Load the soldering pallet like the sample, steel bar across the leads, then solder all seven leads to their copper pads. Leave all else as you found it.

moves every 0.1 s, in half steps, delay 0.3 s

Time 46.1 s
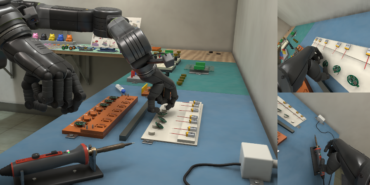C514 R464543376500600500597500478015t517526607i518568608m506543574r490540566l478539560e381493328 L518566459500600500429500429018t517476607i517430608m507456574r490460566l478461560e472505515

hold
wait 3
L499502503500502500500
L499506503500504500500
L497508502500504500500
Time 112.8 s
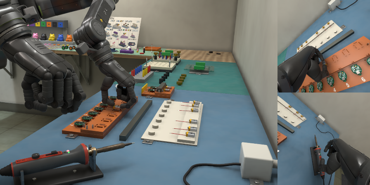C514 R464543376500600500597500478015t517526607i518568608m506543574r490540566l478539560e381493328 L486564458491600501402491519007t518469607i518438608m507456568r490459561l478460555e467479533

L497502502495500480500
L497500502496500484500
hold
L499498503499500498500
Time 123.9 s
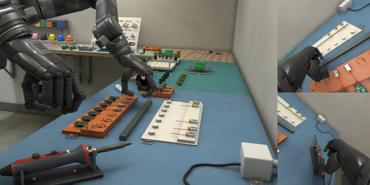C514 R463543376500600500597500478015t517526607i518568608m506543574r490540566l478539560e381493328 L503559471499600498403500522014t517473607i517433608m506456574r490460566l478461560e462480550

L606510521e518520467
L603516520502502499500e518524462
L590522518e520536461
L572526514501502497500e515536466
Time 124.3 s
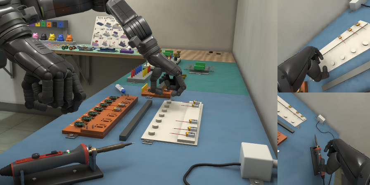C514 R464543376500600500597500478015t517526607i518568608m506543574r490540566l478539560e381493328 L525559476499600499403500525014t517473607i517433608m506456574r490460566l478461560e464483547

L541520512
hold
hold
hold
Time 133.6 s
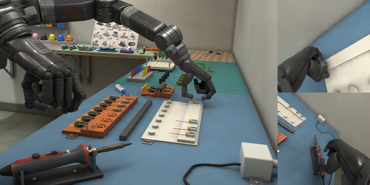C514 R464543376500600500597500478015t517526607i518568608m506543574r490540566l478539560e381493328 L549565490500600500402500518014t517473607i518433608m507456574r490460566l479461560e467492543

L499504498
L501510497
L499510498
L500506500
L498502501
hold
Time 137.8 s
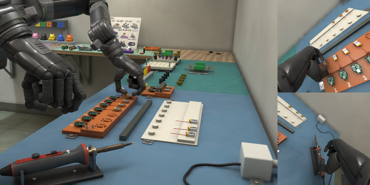C514 R464543376500600500597500478015t517526607i518568608m506543574r490540566l478539560e381493328 L494564490498600500403498523007t518469607i518439608m507456569r490459561l478460555e452487568

L502500499498500497500
L500500500498500488500
L497500502495500480500
L495500503496500484500
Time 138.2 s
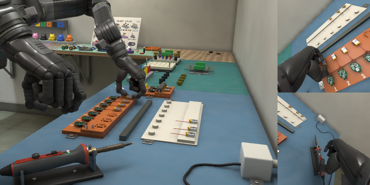C514 R464543376500600500597500478015t517526607i518568608m506543574r490540566l478539560e381493328 L494565490489599502404489525007t518469607i518439608m507456569r490459561l478460555e453488567

hold
hold
hold
hold
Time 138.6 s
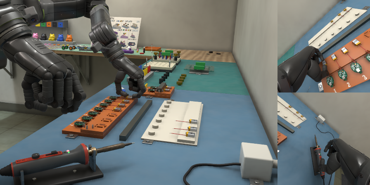C514 R464543376500600500597500478015t517526607i518568608m506543574r490540566l478539560e381493328 L494565490499600500403499525007t518469607i518439608m507456569r490459561l478460555e452490569

hold
L499498498
hold
hold
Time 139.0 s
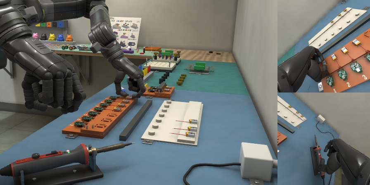C514 R464543376500600500597500478015t517526607i518568608m506543574r490540566l478539560e381493328 L494565490499600499403500525007t518469607i518439608m507456569r490459561l478460555e452490569

hold
R527502519t500501500i500499500 Lt500499499i500502499
R558508538500502500500 Lt500501500i500501500
R584514552 L500494500i500499500
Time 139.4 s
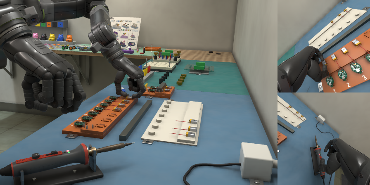C514 R464543376500600500597500478015t517526607i518568608m506543574r490540566l478539560e381493328 L494565490499600499403499525007t518469607i518439608m507456569r490459561l478460555e452490569

R590516555500504500500 L499484503t500502500i500498500
R592516558e604494550 L500460512t500503500i500495500m500500501r500500501l500500501
R592516558499504498500e602496560 L503442526i499495500m500500503r500500502l500500502
R593518560e595500564 L510432551m500500504
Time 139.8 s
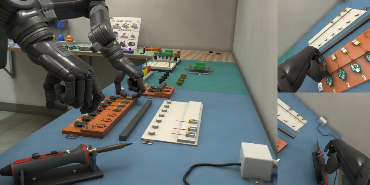C514 R474544382500600500597500477014t517527607i518567608m506543574r490540566l478539560e394492331 L494565490499600500403499525007t518470607i518439608m507456569r490459561l478460555e452490569

R593520560499504498500 L514434575500498500500m500500504r500500502
R592520558501504497500 L518442589500496500500r500500502l500500501
R593522556 L520450592r500500502
R592526554501502497500 L520458592502498499500
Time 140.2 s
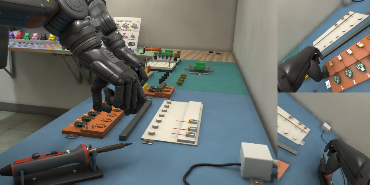C514 R493549394499600500597501475013t517527607i518567608m506543574r490540566l478539560e415491343 L495555495500600499403500525013t518473607i517433608m507456571r490459563l478460557e446487575

R592528554499504498500 L518464586502498499500r500501501l501501501
R589532553e560524595 L510476554
R586536551501504497500e553526599 L505488520
R570542539 L500496500l500501501
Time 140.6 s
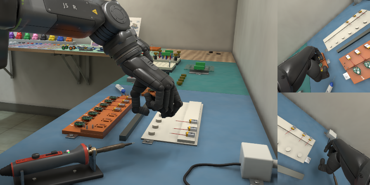C514 R512553406500600500596500473013t517527607i518567608m506543574r490540566l478539560e431495359 L499545513500600499403500523013t518473607i517433608m507456574r490459565l478460558e432490586

R549542525
R525528511
R506510503
R499498498
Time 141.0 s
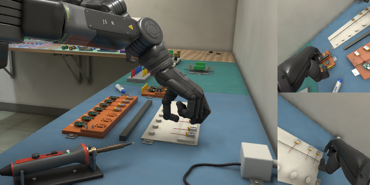C514 R529561417499600500595500470013t517527607i518567608m506543574r490540566l478539560e441501378 L501543521500600500403500523013t518473607i517433608m507456574r490460566l479461559e428492589

hold
hold
hold
hold
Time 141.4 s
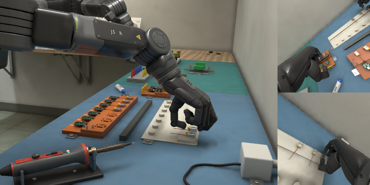C514 R533565419500600500595500470013t517527607i518567608m506543574r490540566l478539560e443504382 L501543521500600500403500522013t518473607i517433608m507456574r490460566l479461560e428492589

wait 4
R498496497 L498496497
hold
hold
hold
R496504493500504500500
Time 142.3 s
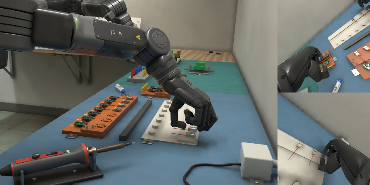C514 R533565418500600500595500470013t517527607i518567608m506543574r490540566l478539560e443504382 L501543521500600500403500522013t518473607i517433608m507456574r490460566l479461560e428492589

R495510491500508500500
R495512491
R498508497
hold
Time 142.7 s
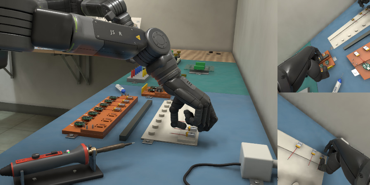C514 R533566418500600500595500469013t517527607i518567608m506543574r490540566l478539560e443504382 L501543520500600500403500522013t518473607i517433608m507456574r490460566l479461560e428491588

R497500499
hold
R497498499t500504500i500494500
hold
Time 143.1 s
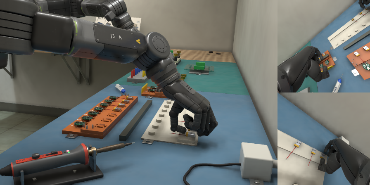C514 R532568417500600500594500467013t517527607i518567608m506543574r490540566l478539560e443505382 L501543520500600500403500522013t518473607i517433608m507456574r490460566l479461560e428492588

Ri500494500
Rt500502500i501494500
Rt500498499i500499499
Rt500500499i500497498m500500499r500500499l500500499
R497496499i500498498m500500497r500500497l501500497
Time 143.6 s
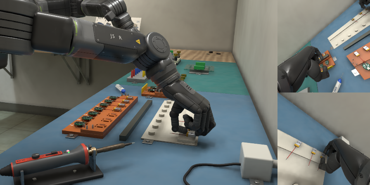C514 R532568417500600500594500467007t517530607i518562609m506543574r490540566l478539560e443505382 L501543520500600500403500522013t518473607i517433608m507456574r490460566l479461560e428492588

R497490499t500503499i500497499
R487478501t500502499m500500497r500500497l501500497
R465464503m500500497r500501498l500501498
R439460506500498500500r500501498e484466454
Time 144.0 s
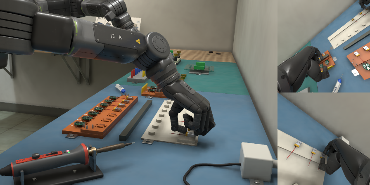C514 R532567417500600500594500467008t517529607i518560608m506543572r490540564l479539558e443505382 L501543520500600500403500522013t518473607i517433608m507456574r490460566l479461560e428492588

R416468510500496500500e476466445 Le499494498
R401480512500494500500e472474442
R395486513501494502500
R397492512501494502500
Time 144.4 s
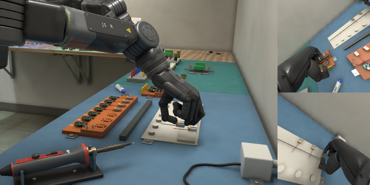C514 R524561418501600500595499468007t518530607i518561609m507543569r490541561l479540555e441501376 L501543520500600500403500522013t518473607i517433608m507456574r490460566l479461560e428492588

R396496515499494503500
R396500515499494503500e477490467
R394504516501494502500e479492471
R401510512500494500500e482500476
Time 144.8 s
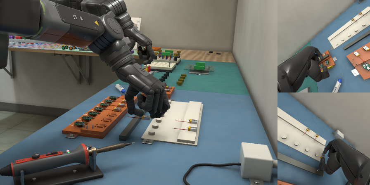C514 R504559421501600500596499472007t518530607i518561609m507543569r490541561l479540555e435497365 L501543520500600500403500522013t518473607i517433608m507456574r490460566l479461560e428491588

R416522510e489510485
R440522508501496502500
R470512503
hold
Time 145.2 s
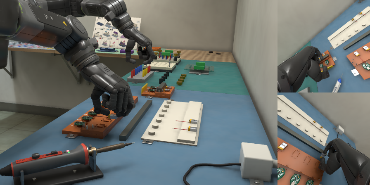C514 R484560424501600500597499476007t518530607i518561609m507543569r490541561l479540555e430496358 L501543520500600500403500522013t518473607i517433608m507456574r490460566l479461560e428491588

hold
hold
hold
hold
hold
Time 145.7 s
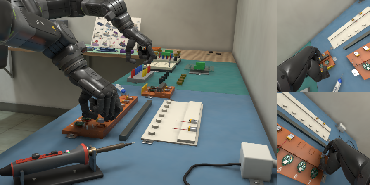C514 R478563425500600500597500477007t518530607i518561609m507543569r490541561l479540555e429497357 L501543520500600500403500522013t518473607i517433608m507456574r490460566l479461560e428491588

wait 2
R498504497505502509500
R497508495508506518500
R497508495507506517500
R498506497
R501502497
R503500498501500497500
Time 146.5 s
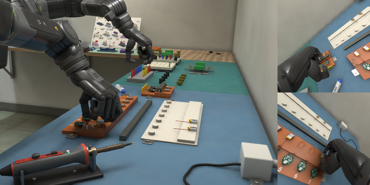C514 R478564425494600503597507475007t518530607i518561609m507543569r490541561l479540555e429498356 L501543520500600500403500522013t518473607i517433608m507456574r490460566l479461560e428491588

R499500498498500488500
R495502498495500480500
R495500498496500484500
R497498499498500492500
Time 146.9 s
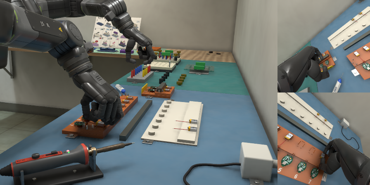C514 R478565425491600504596510474007t518530607i518561609m507543569r490541561l479540555e429498356 L501543520500600500403500522013t518473607i517433608m507456574r490460566l479461560e428491588

hold
hold
hold
Rt500501499i501498499
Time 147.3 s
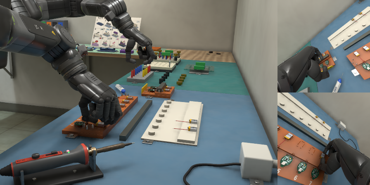C514 R478565424501600502597500474007t518530607i518561608m507543569r490541561l479540555e429499356 L501543520500600500403500522013t518473607i517433608m507456574r490460566l479461560e428491588

Rt501500500i500499500
Rt500499500i500501500
Rt500498500i500502500
Rt499497500i499503500
Rt499496500i499506500m500500502r500500502l500500502
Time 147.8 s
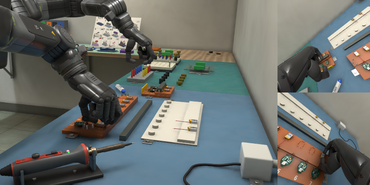C514 R478565425501600502597499474007t518530607i518561609m507543569r490541561l479540555e429500356 L501543520500600500403500522013t518473607i517433608m507456574r490460566l479461560e428491588

Rt499499500i499505499m500500504l500499502
Rm500500504r500500502l500499503
R497496499t500501500m500500503r500500502
R497488499r500500502
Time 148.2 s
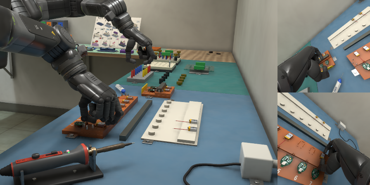C514 R478565425501600502597499474014t517526607i517565609m506543570r490541562l478540556e429500356 L501543520500600500403500522013t518473607i517433608m507456574r490460566l479461560e428491588

R512478500m500500501r500500502l501500501
R534468499500498500500e506478506
R563466502r500499501e513476518
R586474502500496500500r500499501e521486529
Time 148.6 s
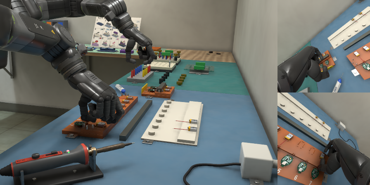C514 R478564425501600502597500474014t517527607i517567608m506543573r490541564l478539559e429499356 L501543520500600500403500522013t518473607i517433608m507456574r490460566l479461560e428491588

R602484502e526494538
R607496502498496501500
R605498503
R602504502499498498500
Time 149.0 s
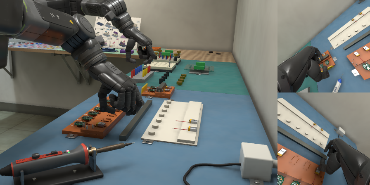C514 R492559425500600502597500476014t517527607i517567608m506543574r490540566l479539559e431495360 L501543520500600500403500522013t518473607i517433608m507456574r490460566l479461560e428491588

R605506503499496498500
R604512501e534520573
R598518503499498498500e532524578
R583528501499498498500e527532577
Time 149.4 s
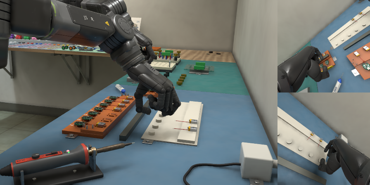C514 R514559426500600501598501478014t517527607i517567608m506543574r490540566l479539559e438497370 L501543520500600500403500522013t518473607i517433608m507456574r490460566l479461560e428491588

R556526501e517530559
R524512498
hold
hold
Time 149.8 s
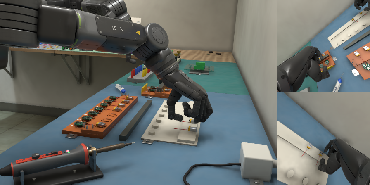C514 R533564427499600500598501480014t517527607i517567608m506543574r490540566l479539559e444502385 L501543521500600500403500522013t518473607i517433608m507456574r490460566l479461560e428491588

R497500499
hold
hold
hold
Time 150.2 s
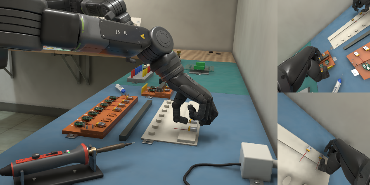C514 R535565426500600500598500480014t517527607i517567608m506543574r490540566l479539559e445504388 L501542520500600500403500522013t518473607i517433608m507456574r490460566l479461560e428491588

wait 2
R499504498
R500510500
R498512501
R497508502
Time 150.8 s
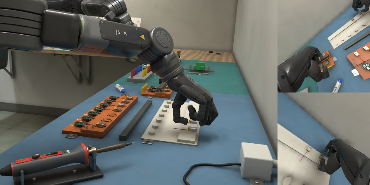C514 R535565427500600500598500480014t517527607i517567608m506543574r490540566l479539559e445504388 L501543520500600500403500522013t518473607i517433608m507456574r490460566l479461560e428491588

hold
hold
hold
Rt501505500i501495500
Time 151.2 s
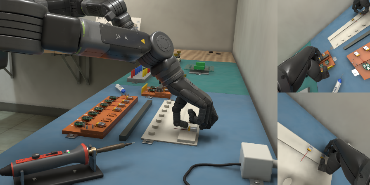C514 R535568427500600500598500480014t517527607i517567608m506543574r490540566l479539559e445506389 L501543520500600500403500522013t518473607i517433608m507456574r490460566l479461560e428491588

R499498498
Ri500495500
Ri500495500
Rt499497500i500497500
Rt500499499i501498499m500500499r500500499
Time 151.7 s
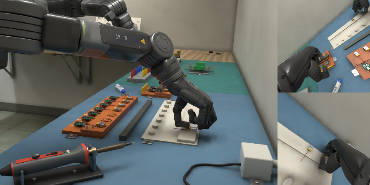C514 R535568427500600500598500480008t518531607i518563608m506543574r490540566l479539559e445506389 L501543520500600500403500522013t518473607i517433608m507456574r490460566l479461560e428491588

R497496499i500499499m500500497r500500497l500500498
R497490499t500503499i500498499
R485478502m500500497r500500497l500500497
R465464503m500500497l500501498
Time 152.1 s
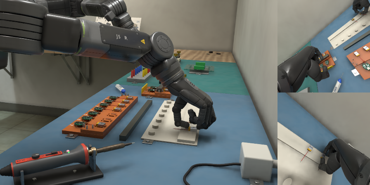C514 R535568427500600500598500480008t517529606i518561608m507543573r490540566l479539559e445506389 L501543520500600500403500522013t518473607i517433608m507456574r490460566l479461560e428491588

R438460507r500501498 L496496497
R415466511l500501499e481464442
R400478515500502500500e479468445
R396486515e481478453
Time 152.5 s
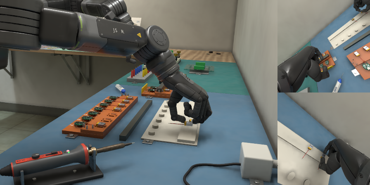C514 R531563428500600500598500480007t518531607i518561608m507543569r490540562l479540556e444503386 L501543520500600500403500522013t518473607i517433608m507456574r490460566l479461560e428491588

R394492516e481486458
R396498515501502502500e483488466
R396500515e485490474
R394504516499502503500e488494479
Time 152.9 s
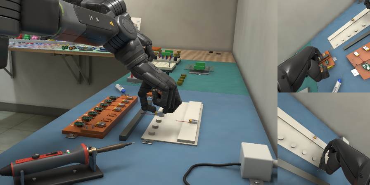C514 R512559431501600500598499479007t518531607i518561608m507543568r490541561l478540555e440497374 L501543520500600500403500522013t518473607i517433608m507456574r490460566l479461560e428491588

R400512515499502503500e493502488 L497498499
R416522513e496510493
R439522509e499512498
R468512504e501506502
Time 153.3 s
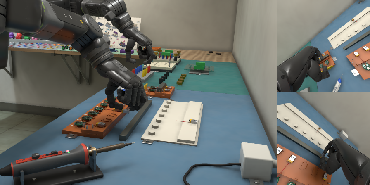C514 R491559434501600500597499478007t518531607i518561608m507543568r490541561l478540555e437495368 L501542520500600500403500522013t518473607i517433608m507456574r490460566l479461560e428491588

R490502499500502500500
hold
R499498498500500500500
hold
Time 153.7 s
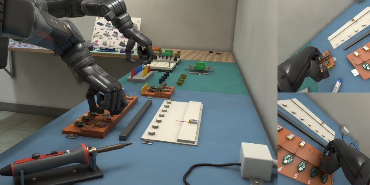C514 R481563436500600500597500477007t518531607i518561608m507543568r490541561l478540555e436497366 L501543520500600500403500522013t518473607i517433608m507456574r490460566l479461560e428491588

hold
R497498499
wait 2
R498504501504500511500
R498508501507500521500
R500508500507500517500
R499506498502500508500
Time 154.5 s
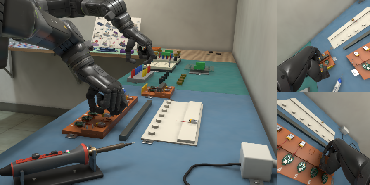C514 R481563436499600500597501477007t518531607i518561608m507543568r490541561l478540555e436497366 L501542520500600500403500522013t518473607i517433608m507456574r490460566l479461560e428491588

R499502498
R501500497500500496500
R499502498498500488500
R496502500495500480500
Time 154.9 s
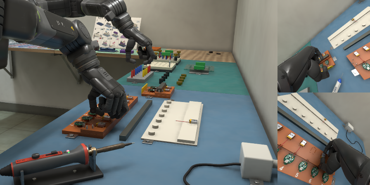C514 R480565436489599503597511477007t518531607i518561608m507543568r490541561l478540555e436498366 L501543520500600500403500522013t518473607i517433608m507456574r490460566l479461560e428491588

R496500500496500484500
hold
hold
Rt500501499
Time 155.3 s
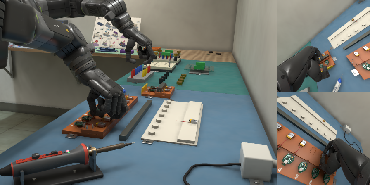C514 R481566436499600501597502477007t518531607i518561608m507543568r490541561l478540555e436499366 L501543520500600500403500522013t518473607i517433608m507456574r490460566l479461560e428491588

Rt500500499i500499500
Rt500499500i500501500
Rt500498500i500502500
Rt500498500i500503500
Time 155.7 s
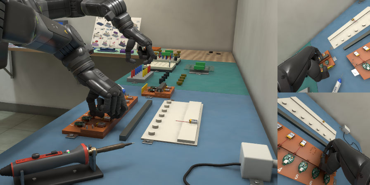C514 R481566436500600501597501477007t518531607i518562608m507543568r490541561l478540555e436499366 L501542520500600500403500522013t518473607i517433608m507456574r490460566l479461560e428491588

Rt500496500i500505500m500500502r500500502l500500502
Rt500498500m500500504
Rm500500505r500499503
Rr500500502l500500502
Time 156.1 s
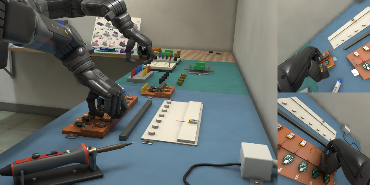C514 R481566436500600501597501477010t518529606i518564608m507543568r490541561l478540555e436499367 L501543520500600500403500522013t518473607i517433608m507456574r490460566l479461560e428491588

R497492499r500500502
R502484499r500500502
R523472501l501499501e503480505
R548464503e508478518
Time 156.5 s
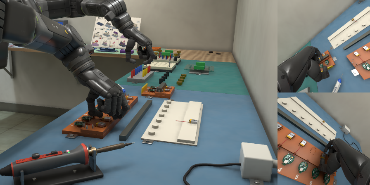C514 R481566436500600501597501477013t518527607i518567608m507543574r490540564l478540558e436499367 L501543520500600500403500522013t518473607i517433608m507456574r490460566l479461560e428491588

R576468505500502500500e514484529
R595480506e520496539
R604492506499502498500e524506546
R605496508e526512554
